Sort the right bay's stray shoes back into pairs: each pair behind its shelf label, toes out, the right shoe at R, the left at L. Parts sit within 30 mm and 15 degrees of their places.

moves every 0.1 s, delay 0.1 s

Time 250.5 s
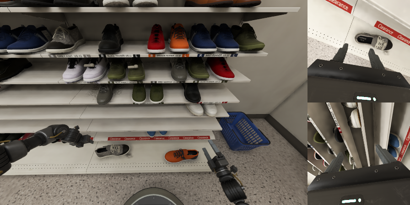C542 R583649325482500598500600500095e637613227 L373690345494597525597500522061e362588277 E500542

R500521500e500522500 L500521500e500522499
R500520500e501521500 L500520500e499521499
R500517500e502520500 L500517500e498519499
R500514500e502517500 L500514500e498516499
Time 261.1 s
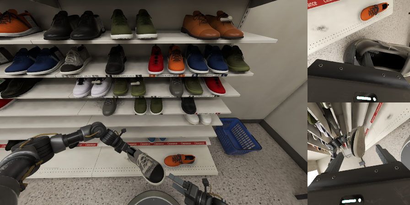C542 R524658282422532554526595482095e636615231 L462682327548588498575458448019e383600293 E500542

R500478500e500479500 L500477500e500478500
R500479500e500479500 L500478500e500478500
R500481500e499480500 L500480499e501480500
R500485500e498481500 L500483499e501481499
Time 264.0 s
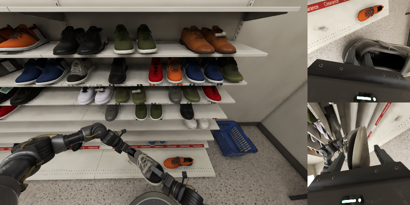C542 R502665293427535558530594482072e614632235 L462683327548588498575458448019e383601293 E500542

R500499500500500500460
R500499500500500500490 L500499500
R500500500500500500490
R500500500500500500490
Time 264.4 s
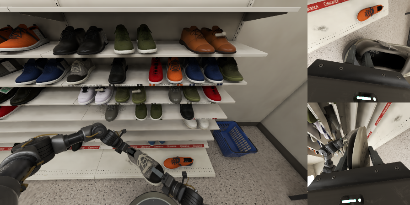C542 R502665293427535558530594482055e614632236 L462684327548588498574458448019e383601293 E500542

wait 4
L500499500500500500526
hold
L500500499500500500500
L500500499
hold
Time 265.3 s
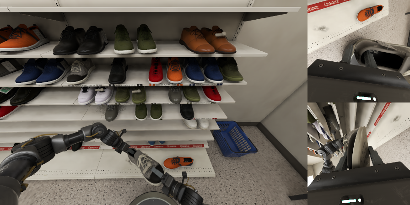C542 R502666293427536558531593481055e614632236 L462683327548588498575458448045e383601293 E500542

R500498500
L498496500
L492486500
L485473501
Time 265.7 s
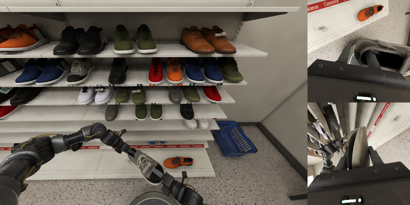C542 R502665293427536558531593481055e614632236 L462683327548588498575458448045e383601293 E500542

L479461501
L478454502500499499504
L484456504501497496500
L496460509502494491514
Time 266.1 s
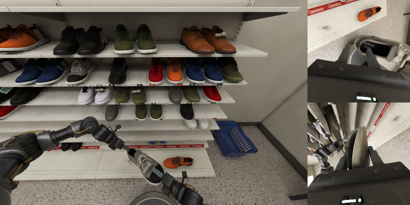C542 R502665293427536558531593481055e614632236 L455669327548588499575458449045e375592291 E500542

L512467514503490484500
L524468518504486478512
L529466521505483474500
L530463524506482472512
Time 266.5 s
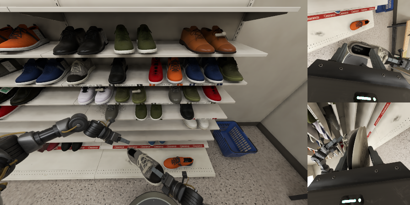C542 R502665293427536558531593481055e614632236 L458654333564576510572445457071e368590285 E500542

L527463525507481472500
L521464524507480472508
L512466523506478473500
R499494501502501502500 L500470522505476474503
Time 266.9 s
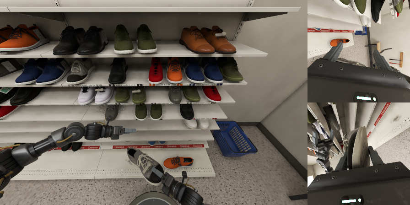C542 R502665293427536558531593481055e614632236 L469637343583541538554422469091e367600273 E500542

R497484505504504504500 L488473521504474475500
R495470510508509507500 L476477518503473477500
R493452516512514510500 L465481517502472478500
R494440520514518512500 L458483515501472479500
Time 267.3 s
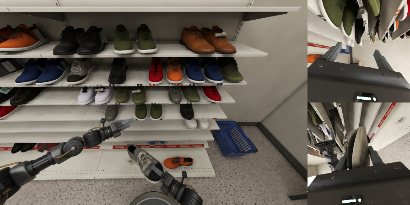C542 R501659295429530564525595484055e611634233 L464627351575516564537409479094e367608262 E500542

R500434523515522513500 L454485514500471479500
R509436522514525512500 L453487514500471480500e513522474
R519441521512528509500 L454488512500472481500
R526449518510529507500e444507475 L458489510500475483500
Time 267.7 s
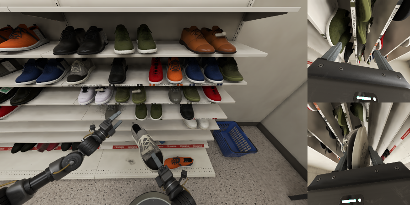C542 R501635304450505586507600498055e593640221 L447620357547497588515402489094e371616250 E500542

R531456516508529506500 L468493507500481487500
R530466512506525504500 L480496505500488492500
R524476508504518503500 L491499502500494496500
R516485504503511502500
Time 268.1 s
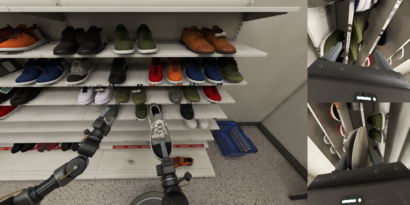C542 R513617311488494599501600506055e571642211 L433617360521491597499400491094e377622246 E500542

R508492502 L500501500500499500500
R502497501502502500500
R500498500 L500500500
R500499500502500500500
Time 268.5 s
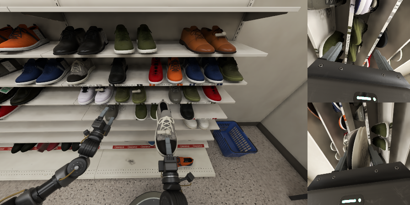C542 R517613312498492600500600508055e565641210 L433617360519491598498400491094e378623246 E500542

R500499499
R500499500
R499498510502500500500
R499499524503501500500
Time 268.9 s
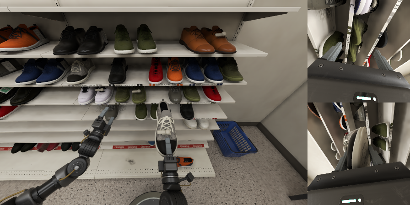C542 R517613312498491600500600509055e566641210 L433617360519491598498400491094e378623246 E500542

R499499540
R499500552502501500500
R500499554502501500500
R500500549e495503546
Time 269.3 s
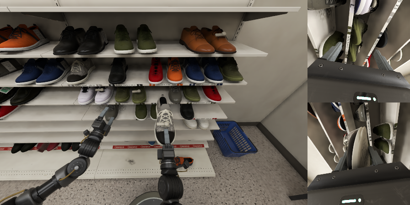C542 R517614329499490599500599510055e561644227 L433617360519491598498400491094e378623246 E500542

R500502548e498500545
R499504549e499498544
R499506554e498496545
R499506558e497494547
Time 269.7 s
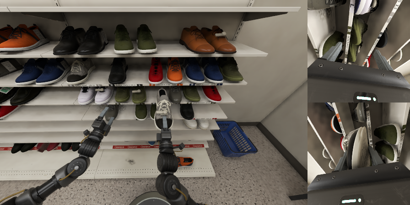C542 R516615347500489599500599511055e560644241 L433617360519491598499400491094e378623246 E500542

R499504560e496491548
R500501560e495487548
R500500558e494485546
R500499553e493485541
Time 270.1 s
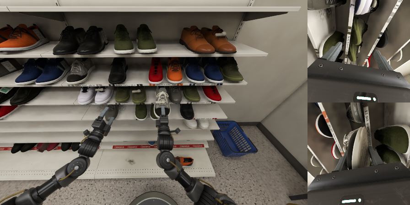C542 R516617372500489599500599511055e559641261 L433617360519491598498400491094e378623245 E500542

R499500542e493487532
R499500530500500500540e494489523
R500501517
hold
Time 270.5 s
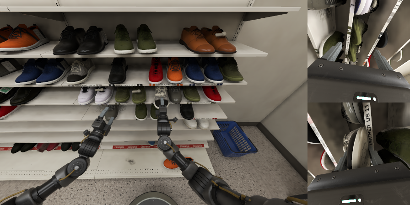C542 R516617390500489599501599511055e556635274 L433617360519491598498400491094e378623245 E500542

hold
hold
hold
R500500499500500500504 L501500500
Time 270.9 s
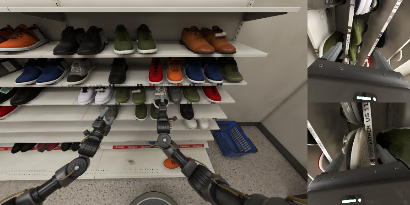C542 R516617392500489599500599511095e555634276 L433617360519491598498400491094e378623246 E500542

R500500491 L506500500
R500499479500500500507 L513499500
R500500464 L523499500
R500500452500500501504 L532499500
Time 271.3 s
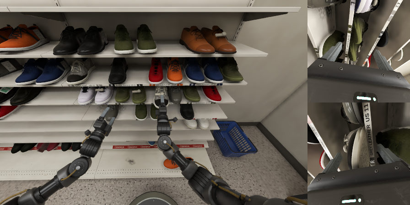C542 R516617386500489599500599511106e557637270 L436617360519491598498400491094e382626247 E500542

R505503453500500504500 L540499500
R511507462500500508500 L544500500
R522514477500499516500 L545500501
R531520489499499524500 L545500501
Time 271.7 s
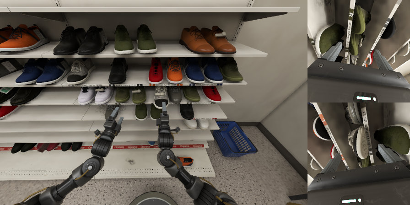C542 R517619370500490599495599510110e560641259 L450617361519491598498400491094e393632249 E500542

R539525498499498529500 L546500501
R543528501498498532500 L546500500e543513509
R545529501498498533500 L545500500
R544529501498498534500 L545500501
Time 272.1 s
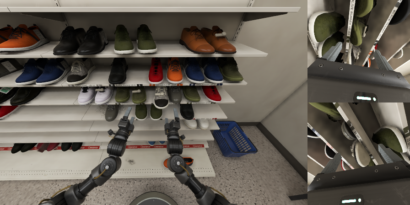C542 R534630367501493600452587507110e572643249 L471617361519491598499400491094e415640253 E500542

R544529501498498534500 L545500501
R544529501498498534500 L545500500
R544529502498498534500e528497490 L545500500
R545529501498497534500 L545500500
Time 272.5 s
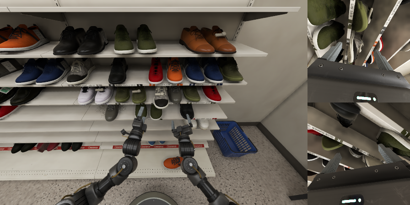C542 R550640368501496600420560504110e580643244 L487617361519491598499400491094e429642255 E500542

R544528502498497533500 L542500501
R541527501498498532500 L537500501
R532522501498499526500 L528500500501500499500
R522515500499499518500 L519500500
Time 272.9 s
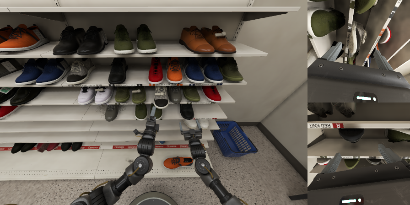C542 R568652369499499600401517500110e590642241 L505617362519491598499400491094e445641257 E500542

R512507500499499509500 L510500499500500500500
hold
R501500500500500501500
R499500500
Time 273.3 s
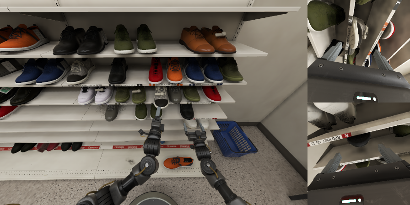C542 R574656369498500600400500498110e592641240 L510617362518490598498400490094e450641257 E500542

hold
hold
R499500510500500499500 L502500513
R499500520 L505500526500499500500
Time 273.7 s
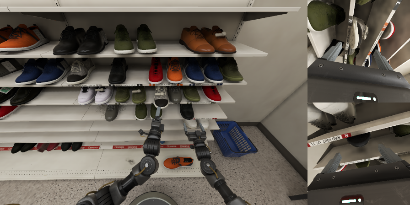C542 R574656369498500600400500498110e592641240 L510617362518490598498400490094e450641257 E500542

R499500531 L507500536
R499501535499500500500 L507500539500500500497e509487532
R499499534 L507499539e503484539
R499499531 L506499538e503483538
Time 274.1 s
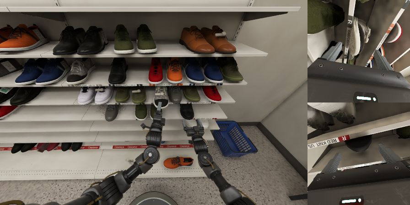C542 R574656382498500600400500498110e589640254 L513617377518490598498401490094e454635271 E500542

R499500526 L505500533499500500497e507485529
R499500521500500500460 L505500527499500500460
R500500511500500500460 L503500515499500500460
R500499503500500500460 L501500505500500500460
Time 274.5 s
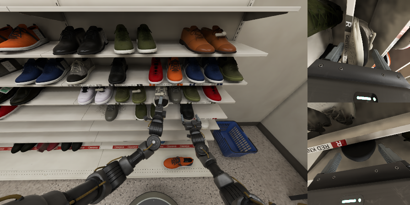C542 R574656391498500600400500498110e587638262 L515617388518490598498401490076e456631279 E500542

L500499499500500500460
R500499499500500500460 L500499499500500500490
R500499500500500500490 L500499499500500500490
R500499499500500500490 L500499499500500500490
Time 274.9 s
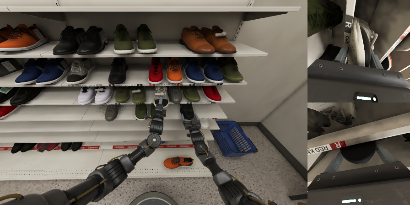C542 R574656392498500600400500498097e586638263 L515617390517490598498400490055e457630280 E500542

R500499492500500500490
R500499484
R500499476
R500499472
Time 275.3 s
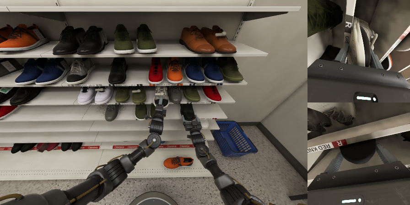C542 R574656386498500600400500498097e588639257 L515617390517490598498400491055e457630280 E500542

R500499475
R500499481500500500513
R500499490
hold
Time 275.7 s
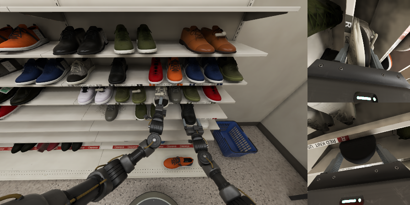C542 R574656379498501600400500498098e590641250 L515617390517490598498400491055e457630280 E500542

hold
R500500500501500498500 L500500500
R500500497501500491500
R500500493501500482500
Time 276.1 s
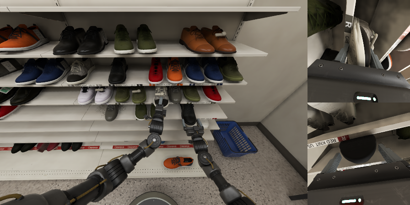C542 R574656378498500600400502498110e590641249 L515617390517490598498400491055e457630280 E500542

R500500490502499470500
R500499490504496461500
R501499495507493456500
R501499499509490456500
